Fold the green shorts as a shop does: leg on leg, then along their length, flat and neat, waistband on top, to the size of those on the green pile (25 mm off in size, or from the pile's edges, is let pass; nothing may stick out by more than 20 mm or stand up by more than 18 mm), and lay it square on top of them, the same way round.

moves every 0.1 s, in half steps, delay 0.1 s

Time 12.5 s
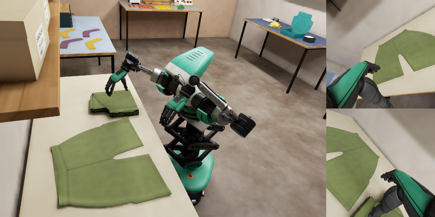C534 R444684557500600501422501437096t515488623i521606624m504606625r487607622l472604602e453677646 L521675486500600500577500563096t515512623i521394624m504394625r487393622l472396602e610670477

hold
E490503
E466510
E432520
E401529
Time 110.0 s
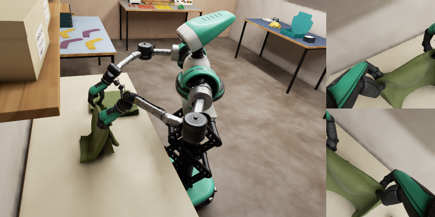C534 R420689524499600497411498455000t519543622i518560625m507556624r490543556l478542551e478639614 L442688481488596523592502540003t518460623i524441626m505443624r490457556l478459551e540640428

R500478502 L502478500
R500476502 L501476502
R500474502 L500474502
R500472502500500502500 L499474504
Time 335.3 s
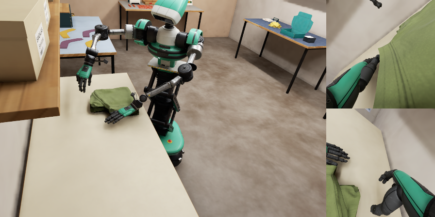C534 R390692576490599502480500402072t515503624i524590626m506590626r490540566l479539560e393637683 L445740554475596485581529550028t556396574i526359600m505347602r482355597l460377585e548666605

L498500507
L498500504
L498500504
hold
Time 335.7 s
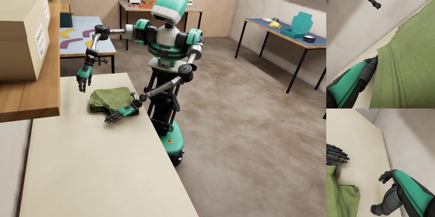C534 R390692576490599502480500402072t515503624i524590626m506590626r490540566l479539560e393637683 L445740555475596485581529550028t556396574i526359600m505347602r482355597l460377585e548667605

hold
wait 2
L500498503
hold
L500500503
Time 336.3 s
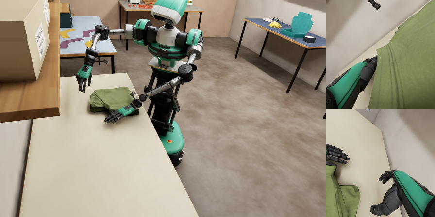C534 R390692576490599502480500402072t515503624i524590626m506590626r490540566l479539560e393637683 L445740556475596485581529550028t556396574i526359600m505347602r482355597l460377585e548667605

L500500500
L502498496
L502496493
L504496492
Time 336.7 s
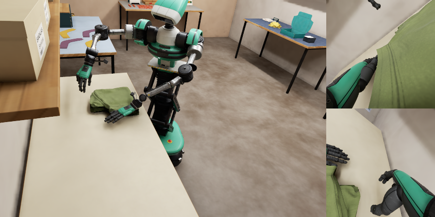C534 R390692576490599502480500402072t515503624i524590626m506590626r490540566l479539560e393637683 L445740556475596485581529550028t556396574i526359600m505347602r482355597l460377585e548667605

L502496493
L504496492
L504494495
L504492495
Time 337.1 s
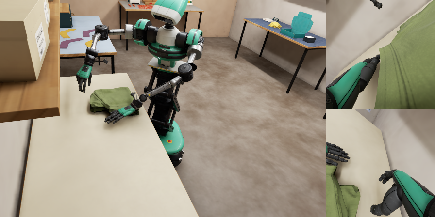C534 R390692576490599502480500402072t515503624i524590626m506590626r490540566l479539560e393637683 L445739554475596485581529550028t556396574i526359600m505347602r482355597l460377585e548666604

L502490496e500484493
L502488499499500498500e501484492
L501480502498500497500e507488492
L503474500498498494500e511488492
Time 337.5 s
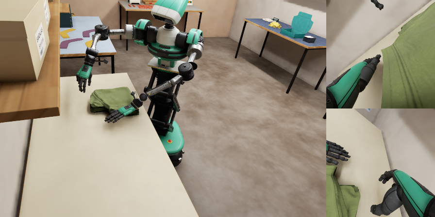C534 R390692576490599502480500402072t515503624i524590626m506590626r490540566l479539560e393637683 L446738553475596484582529550028t556396574i526359600m505347602r482355597l460377585e548663603

L504470502498498494500e511486492
L504472505495498494500e510486493
L501474504494498492500e506486495
L501482504494498492500
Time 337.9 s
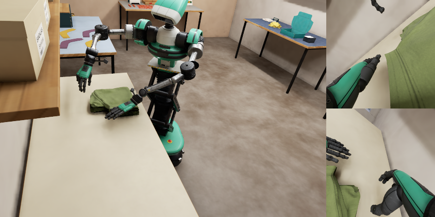C534 R390692576490599502480500402072t515503624i524590626m506590626r490540566l479539560e393637683 L447731554480596481582527550028t556396574i526359600m505347602r482355597l460377585e551660601

L500488510495498494500
L498492514494498495500
L495496519492498493500
L493496520492498493500
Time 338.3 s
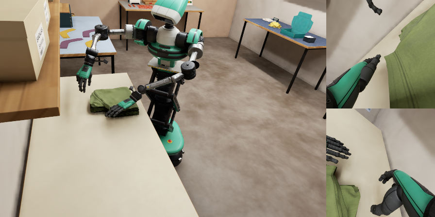C534 R390692576490599502480500402072t515503624i524590626m506590626r490540566l479539560e393637683 L447729556485596476583525550028t556396574i526359600m505347602r482355597l460377585e551659601

L493496518
L497498512498498497500
L498502507
L498506504
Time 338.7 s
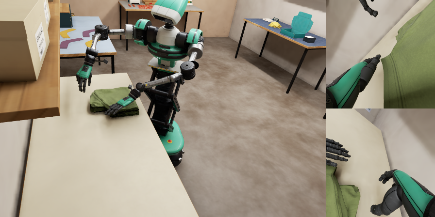C534 R390692576490599502480500402072t515503624i524590626m506590626r490540566l479539560e393637683 L446729559489596473583524551028t556396574i526359600m505347602r482355597l460377585e551660601

L500508503
L500510503
L500512503
L501514502
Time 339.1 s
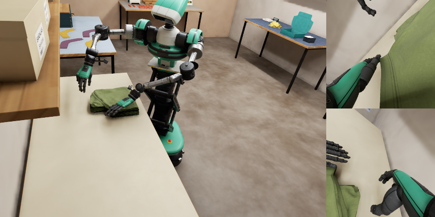C534 R390692576490599502480500402072t515503624i524590626m506590626r490540566l479539560e393637683 L446730559489596473583524551028t556396574i526359600m505347602r482355597l460377585e550661602

L501516502
L500516503
L498514501
L500514500
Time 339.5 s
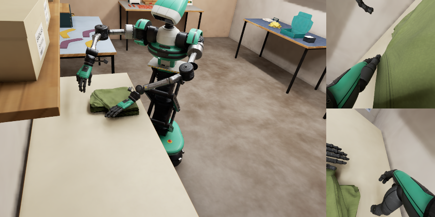C534 R390692576490599502480500402072t515503624i524590626m506590626r490540566l479539560e393637683 L445734560489596473583524551028t556396574i526359600m505347602r482355597l460377585e549663603

L502514499
L503512500
L501510502t500501502
hold
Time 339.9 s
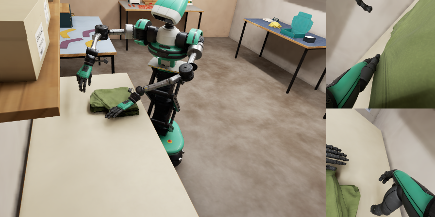C534 R390692576490599502480500402072t515503624i524590626m506590626r490540566l479539560e393637683 L445736560488595473582525551027t555395572i526359600m505347602r482355597l460377585e549665604

L502508499t501502503
hold
Lt502503504
hold
Lt502503504
Lt502504504
hold
Lt502504505
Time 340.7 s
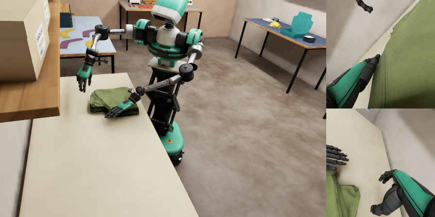C534 R390692576490599502480500402072t515503624i524590626m506590626r490540566l479539560e393637683 L445736560487595473582526551027t555395573i526359600m505347602r482355597l460377585e549665604

Lt503504505
hold
hold
L503506498
L503502498
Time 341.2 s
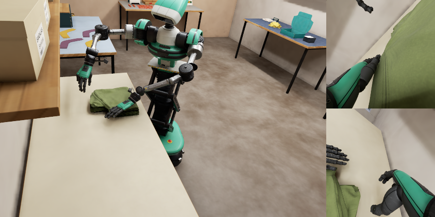C534 R390692576490599502480500402072t515503624i524590626m506590626r490540566l479539560e393637683 L445736560487595473582526551028t555396574i526359600m505347602r482355597l460377585e549665604

L504498499
L504494499
L503490500
L503486500
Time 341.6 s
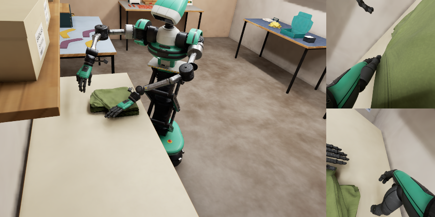C534 R390692576490599502480500402072t515503624i524590626m506590626r490540566l479539560e393637683 L445735560488595473582525551030t556397576i526359600m505347602r482355597l460377585e549664603

L502482499502502499500t502501500e504482492
L502478499t501500499e506480491
L502474499t499498497e508482491
L504474499501500502500t498497497e510486493
